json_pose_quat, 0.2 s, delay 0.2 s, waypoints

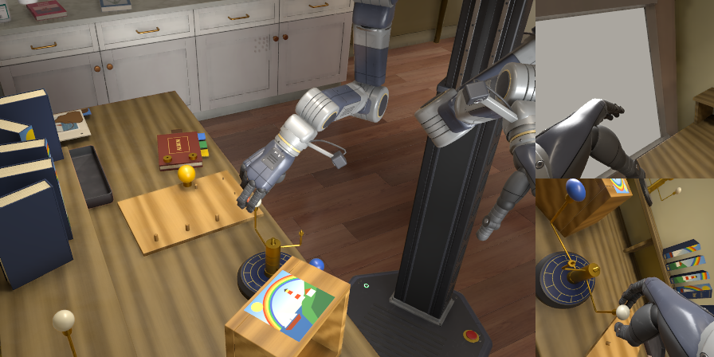R 446 -269 150, -2 -40 -91, 100 -4 0, 30, tips 13 25 124, 24 69 125, 6 70 125, -10 43 57, -22 41 52. L 582 242 388, 52 -5 -85, -58 -76 -31, 96, tips 15 12 123, 21 -106 124, 4 -106 125, -13 -107 122, -28 -104 102. Base. Camera 1170 270 847, -67 -47 -58, -58 82 1
{"right": {"position": [0.446, -0.269, 0.150], "rotation": [0.142, 0.707, 0.677, -0.151], "gripper": 0.030, "thumb": [0.013, 0.025, 0.124], "index": [0.024, 0.069, 0.125], "middle": [0.006, 0.070, 0.125], "ring": [-0.010, 0.043, 0.057], "little": [-0.022, 0.041, 0.052]}, "left": {"position": [0.582, 0.242, 0.388], "rotation": [0.074, -0.900, 0.341, -0.262], "gripper": 0.096, "thumb": [0.015, 0.012, 0.123], "index": [0.021, -0.106, 0.124], "middle": [0.004, -0.106, 0.125], "ring": [-0.013, -0.107, 0.122], "little": [-0.028, -0.104, 0.102]}, "base": [0.000, 0.000, 0.000]}

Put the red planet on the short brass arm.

{"right": {"position": [0.446, -0.269, 0.168], "rotation": [0.143, 0.707, 0.677, -0.150], "gripper": 0.033, "thumb": [0.015, 0.024, 0.125], "index": [0.024, 0.070, 0.126], "middle": [0.006, 0.071, 0.126], "ring": [-0.010, 0.041, 0.063], "little": [-0.021, 0.039, 0.057]}, "left": {"position": [0.582, 0.243, 0.388], "rotation": [0.072, -0.903, 0.338, -0.256]}, "base": [0.000, 0.000, 0.001]}
